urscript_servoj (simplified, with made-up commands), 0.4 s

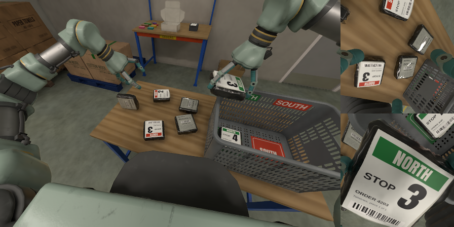R joints 108 38 -86 95 -108 115 23, 502 -157 1044, 2 19 -98, -100 1 -2, 142, tips 0 -76 148, 73 39 145, -71 39 146. L joints 86 55 -69 95 -109 94 -18, 565 250 985, 27 -44 -85, 80 -39 46, 102, tips 0 59 147, 51 -29 146, -51 -29 147. Torso joints 281. Base. Camera 103 11 1311, 63 9 -77, 14 -99 0
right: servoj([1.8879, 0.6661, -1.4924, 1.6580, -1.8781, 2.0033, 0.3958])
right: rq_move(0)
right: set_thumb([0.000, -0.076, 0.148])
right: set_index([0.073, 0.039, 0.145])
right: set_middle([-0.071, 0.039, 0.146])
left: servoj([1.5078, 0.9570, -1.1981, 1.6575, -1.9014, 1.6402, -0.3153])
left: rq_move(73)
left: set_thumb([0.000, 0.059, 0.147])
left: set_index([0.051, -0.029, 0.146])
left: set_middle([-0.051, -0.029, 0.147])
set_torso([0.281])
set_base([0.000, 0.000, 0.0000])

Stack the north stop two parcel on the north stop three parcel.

right: servoj([1.9440, 0.7661, -1.5741, 1.7543, -1.8817, 2.0298, 0.0345])
right: rq_move(24)
right: set_thumb([0.001, -0.049, 0.152])
right: set_index([0.030, 0.019, 0.151])
right: set_middle([-0.030, 0.021, 0.152])
left: servoj([1.5990, 0.8858, -1.3750, 1.4339, -2.0315, 1.8374, -0.3157])
left: set_middle([-0.051, -0.030, 0.147])
set_base([0.000, 0.000, -0.0003])
